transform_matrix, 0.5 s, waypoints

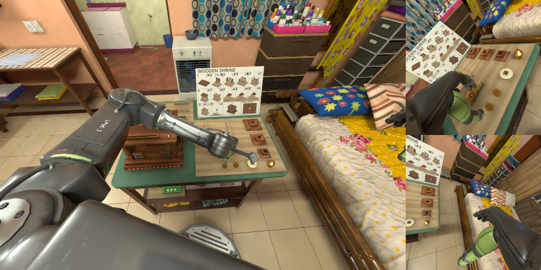R 410 -323 1182, 0 0 -100, 96 -26 0, 96, tips 15 -12 123, 21 106 124, 4 106 125, -13 107 122, -28 104 102. L 454 15 876, 2 -2 -100, -99 15 -2, 56, tips 15 -12 124, 23 -82 126, 6 -82 125, -10 -40 66, -22 -39 59. Base. Head 18 50. Camera 97 21 1417, 61 20 -77, 31 -95 0
right matrix: 0.264 0.964 -0.004 0.410 0.964 -0.264 0.004 -0.323 0.003 -0.005 -1.000 1.182; gripper: 0.096; thumb: 0.015 -0.012 0.123; index: 0.021 0.106 0.124; middle: 0.004 0.106 0.125; ring: -0.013 0.107 0.122; little: -0.028 0.104 0.102
left matrix: -0.147 -0.989 0.015 0.454 -0.989 0.147 -0.018 0.015 0.015 -0.018 -1.000 0.876; gripper: 0.056; thumb: 0.015 -0.012 0.124; index: 0.023 -0.082 0.126; middle: 0.006 -0.082 0.125; ring: -0.010 -0.040 0.066; little: -0.022 -0.039 0.059
base: 0.000 0.000 0.000
head: 0.314 0.874

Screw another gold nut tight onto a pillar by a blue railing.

right matrix: 0.264 0.964 -0.004 0.410 0.964 -0.264 0.004 -0.322 0.003 -0.005 -1.000 1.182
left matrix: 0.385 -0.922 0.023 0.454 -0.922 -0.386 -0.019 0.013 0.027 -0.014 -1.000 0.830; thumb: 0.016 -0.011 0.124; index: 0.024 -0.082 0.126; middle: 0.006 -0.083 0.125; little: -0.021 -0.040 0.059
head: 0.314 0.873
